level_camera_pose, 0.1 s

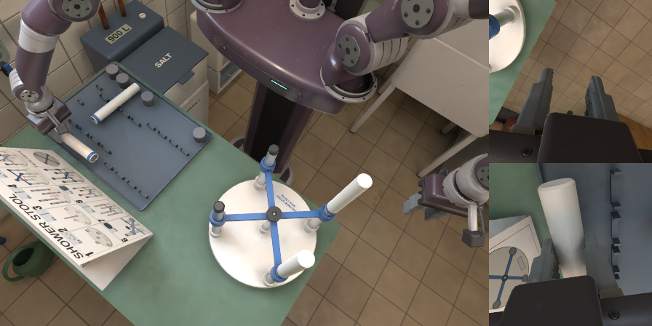R -451 902 487, -2 100 -3, 58 3 82, 29. L 441 633 200, 0 100 0, 97 0 -25, 36. Base. Camera 968, 9 90 42, 99 -10 0
R387726372498600497558503582029 L610658300500600500597500475036 B500500500

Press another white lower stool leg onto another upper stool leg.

R391715367495599489550512586000
